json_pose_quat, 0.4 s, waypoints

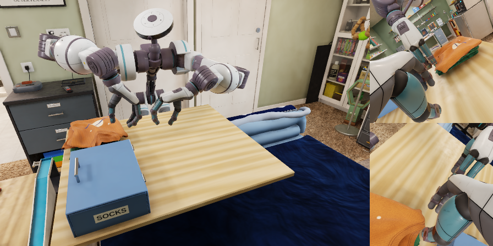R 783 -290 987, 1 -35 -94, -1 94 -35, 46, tips 21 25 153, 30 91 155, 6 92 154. L 802 -116 964, 1 -34 -94, -4 94 -34, 45, tips 22 -25 153, 30 -90 154, 6 -91 154. Base. Camera 1668 -309 1407, -84 28 -46, 33 94 -2
{"right": {"position": [0.783, -0.290, 0.987], "rotation": [0.004, -0.008, 0.984, -0.178], "gripper": 0.046, "thumb": [0.021, 0.025, 0.153], "index": [0.030, 0.091, 0.155], "middle": [0.006, 0.092, 0.154]}, "left": {"position": [0.802, -0.116, 0.964], "rotation": [0.000, -0.021, 0.984, -0.175], "gripper": 0.045, "thumb": [0.022, -0.025, 0.153], "index": [0.030, -0.090, 0.154], "middle": [0.006, -0.091, 0.154]}, "base": [0.000, 0.000, 0.000]}

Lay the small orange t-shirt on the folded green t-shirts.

{"right": {"position": [0.795, -0.289, 0.952], "rotation": [-0.052, 0.219, 0.947, -0.229], "gripper": 0.047, "thumb": [0.021, 0.024, 0.154], "index": [0.030, 0.091, 0.154], "middle": [0.005, 0.092, 0.154]}, "left": {"gripper": 0.046}}
